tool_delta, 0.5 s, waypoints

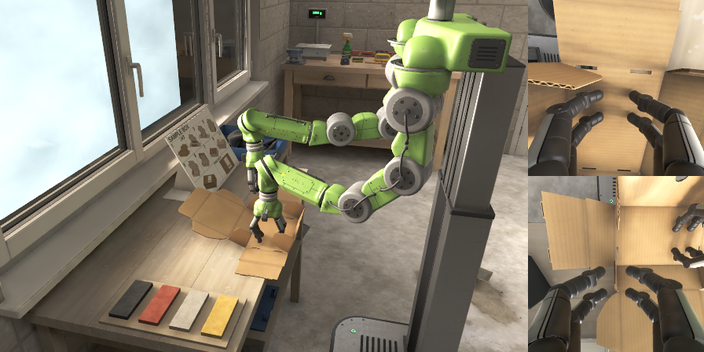R -11 709 1396, 12 99 -6, -22 -4 -97, 28, tips 19 -22 146, 18 22 147, -18 21 147, -18 -22 147. L 16 805 1216, 0 100 0, -98 0 18, 35, tips 19 25 147, 18 -26 147, -18 -26 146, -18 25 146. Base. Camera 822, 0 43 90, 100 0 0

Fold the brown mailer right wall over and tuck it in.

R469498538499524498491t500503500i500497500m500497500r500503500 L501496515501500500496t500499500i500503501m500500501r500496500 B500500500
